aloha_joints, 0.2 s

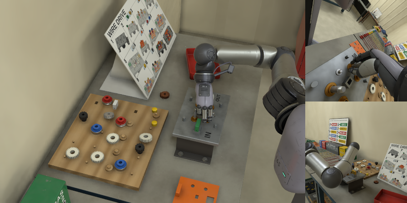R joints 120 122 73 133 -60 -89 -55, 251 -275 108, -6 5 -100, 27 96 3, 7, tips 12 29 104, 20 49 105, 5 49 104, -8 36 47. Torso joints 694. Base. Camera 575 604 1075, -12 -71 -70, -99 16 1
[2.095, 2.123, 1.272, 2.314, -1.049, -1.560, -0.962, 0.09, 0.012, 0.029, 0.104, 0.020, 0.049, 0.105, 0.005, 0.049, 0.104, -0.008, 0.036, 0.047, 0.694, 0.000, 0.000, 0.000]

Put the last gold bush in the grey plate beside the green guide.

[2.087, 2.130, 1.251, 2.317, -1.068, -1.543, -0.978, 0.00, 0.012, 0.031, 0.103, 0.020, 0.047, 0.104, 0.005, 0.048, 0.104, -0.008, 0.036, 0.047, 0.694, 0.000, 0.000, 0.000]
